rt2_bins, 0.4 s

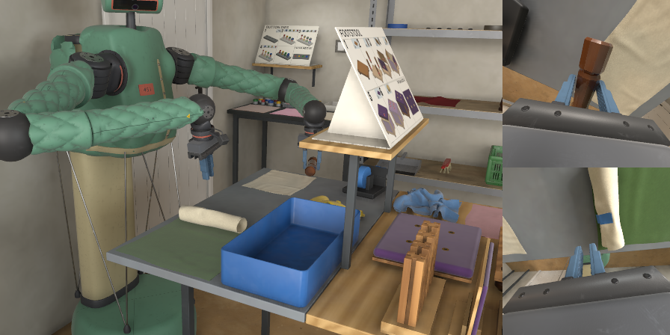R 541 -234 942, 0 18 -98, -1 -98 -18, 14. L 693 254 868, 0 0 -100, -95 -30 0, 40. Base. Camera 1311 -1423 1385, -44 85 -28, 88 47 2

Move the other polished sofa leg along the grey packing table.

0 121 166 132 121 128 128 216 110 122 134 128 129 182 176 128 128 128
